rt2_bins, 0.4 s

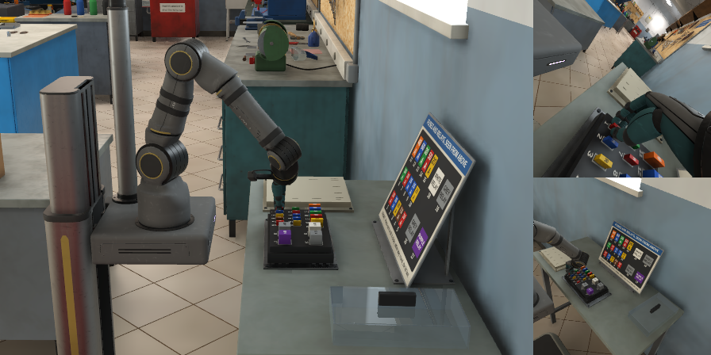R 349 40 33, -1 7 -100, 6 100 7, 3, tips 13 31 104, 20 46 105, 5 47 105. Base. Camera 313 -1685 681, 0 95 -31, 100 0 1

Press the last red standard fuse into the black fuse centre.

0 129 126 148 128 132 91 225 128 125 128 128 131 128 128 131 128 128 128 128
